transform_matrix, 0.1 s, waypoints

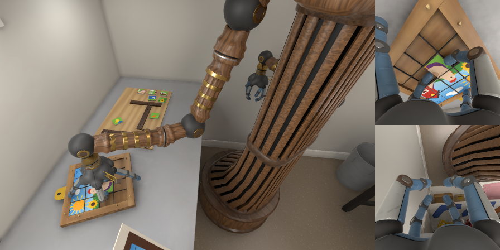R 265 -241 23, 0 0 -100, 1 100 0, 50, tips 0 -35 178, 35 0 179, 0 35 179, -35 0 179. L 146 820 24, 0 1 -100, -96 29 0, 45, tips 0 34 164, 136 0 165, 0 -31 163, -137 0 165. Base. Camera -362 755 785, 59 -41 -70, -56 -83 2
right matrix: -1.000 0.007 -0.003 0.265 0.007 1.000 0.001 -0.241 0.003 0.001 -1.000 0.023; gripper: 0.050; thumb: 0.000 -0.035 0.178; index: 0.035 0.000 0.179; middle: 0.000 0.035 0.179; ring: -0.035 0.000 0.179
left matrix: -0.287 -0.958 0.004 0.146 -0.958 0.287 0.011 0.820 -0.011 0.000 -1.000 0.024; gripper: 0.045; thumb: 0.000 0.034 0.164; index: 0.136 0.000 0.165; middle: 0.000 -0.031 0.163; ring: -0.137 0.000 0.165
base: 0.000 0.000 0.000

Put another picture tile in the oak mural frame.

right matrix: -1.000 0.007 0.000 0.265 0.007 1.000 0.004 -0.241 0.000 0.004 -1.000 0.023; gripper: 0.048; index: 0.034 0.000 0.179; middle: 0.000 0.034 0.179; ring: -0.034 0.000 0.179
left matrix: -0.277 -0.961 -0.001 0.146 -0.961 0.277 0.003 0.820 -0.002 0.002 -1.000 0.031; gripper: 0.051; thumb: 0.000 0.037 0.167; middle: 0.000 -0.033 0.163; ring: -0.136 0.000 0.166
